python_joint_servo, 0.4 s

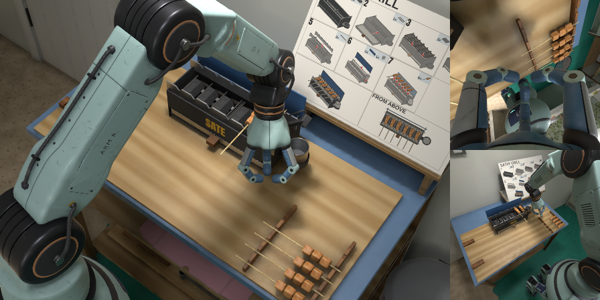R joints 11 36 98 -20 57 149, 410 -166 137, -34 -25 -91, -76 -50 42, 21, tips 0 -18 133, 16 9 133, -16 9 133. Torso joints 281. Base. Camera -260 -525 1242, 49 34 -80, 58 -82 0
arm.servo_j([0.197, 0.630, 1.717, -0.354, 0.993, 2.595])
arm.gripper.move(0.021)
arm.move_thumb(0.000, -0.018, 0.133)
arm.move_index(0.016, 0.009, 0.133)
arm.move_middle(-0.016, 0.009, 0.133)
torso.move(0.281)
base.move(0.000, 0.000, 0.000)

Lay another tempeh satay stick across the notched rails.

arm.servo_j([0.318, 0.692, 1.653, -0.255, 1.037, 2.694])
arm.gripper.move(0.022)
arm.move_thumb(0.000, -0.019, 0.133)
arm.move_index(0.017, 0.009, 0.133)
arm.move_middle(-0.017, 0.009, 0.133)
